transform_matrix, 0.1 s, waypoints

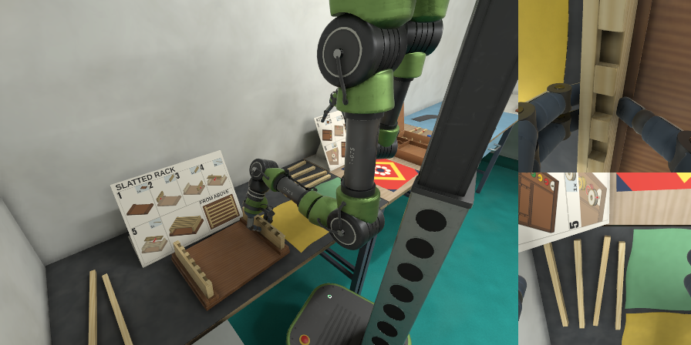R 369 -468 274, 0 0 -100, -98 18 0, 126, tips 0 -75 146, 12 74 147, -12 74 147. L 361 159 65, -5 -25 -97, 22 94 -26, 15, tips 0 17 145, 12 -15 146, -12 -16 146. Base. Camera -91 756 734, 53 -68 -51, -80 -60 -2
right matrix: -0.177 -0.984 0.002 0.369 -0.984 0.177 -0.001 -0.468 0.000 -0.003 -1.000 0.274; gripper: 0.126; thumb: 0.000 -0.075 0.146; index: 0.012 0.074 0.147; middle: -0.012 0.074 0.147
left matrix: -0.975 0.218 -0.052 0.361 0.224 0.942 -0.250 0.159 -0.006 -0.255 -0.967 0.065; gripper: 0.015; thumb: 0.000 0.017 0.145; index: 0.012 -0.015 0.146; middle: -0.012 -0.016 0.146
base: 0.000 0.000 0.000

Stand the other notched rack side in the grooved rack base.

right matrix: -0.177 -0.984 0.003 0.369 -0.984 0.177 0.000 -0.467 0.000 -0.003 -1.000 0.275
left matrix: -0.975 0.218 -0.052 0.361 0.224 0.942 -0.250 0.159 -0.005 -0.255 -0.967 0.079; gripper: 0.016; thumb: 0.000 0.019 0.145; index: 0.012 -0.016 0.146; middle: -0.012 -0.017 0.146
